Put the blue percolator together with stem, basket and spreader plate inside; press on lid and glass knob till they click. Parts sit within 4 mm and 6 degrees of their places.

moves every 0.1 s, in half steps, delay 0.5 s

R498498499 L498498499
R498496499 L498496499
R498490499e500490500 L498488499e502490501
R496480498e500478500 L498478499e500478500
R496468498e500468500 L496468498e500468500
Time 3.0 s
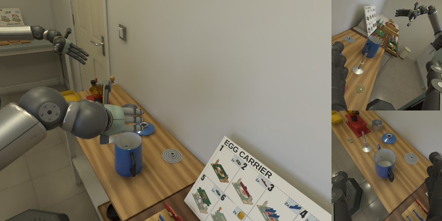C532 R470604389507558581599490499126t500425645i523574647m500574647r477574647e403590289 L392607526562512423433458439126t500576645i523426647m500426647r477426647e269596543

R498460499e502462501 L496462498e500462500
R499452497e506460502 L498452499e502462501
R498452499e506462502 L499452497e502462501
R498456499e504462502 L499458497e502462501
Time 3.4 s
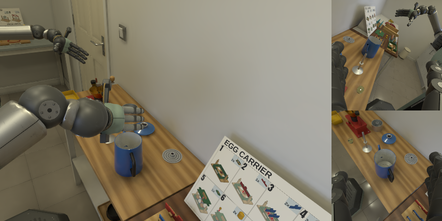C532 R470602389507558581599490499126t500425645i523574647m500574647r477574647e403588289 L392604526562512423433458439126t500576645i523426647m500426647r477426647e269594543

R498460499e502462501 L498460499e502462501
R499462497e500462500 L498464499e502462501
R498464499e500464500 L498464499e502464501
R496468498e500468500 L498466499e502468501
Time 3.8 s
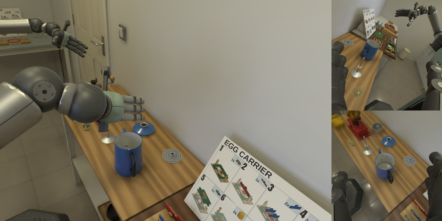C532 R470592389507558581599490499126t500425645i523574647m500574647r477574647e404579289 L392595526562513423433458439126t500576645i523426647m500426647r477426647e269586543

R496466498e500466500 L498464499e500466500
R498462499e502464501 L496464498e500464500
R498462499e502464501 L496460498e500464500
R499464497e502466501 L498464499e502466501
